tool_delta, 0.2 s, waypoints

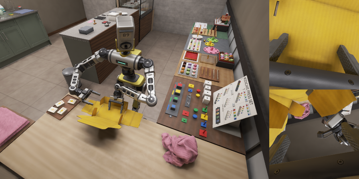R -323 823 749, 93 19 -31, 31 1 95, 105. L -164 912 701, -17 84 -51, -95 0 32, 99. Base. Camera 1780, 0 69 72, 100 0 0

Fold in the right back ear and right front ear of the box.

R493481521501499500500 L491500514500497500501 B500500500
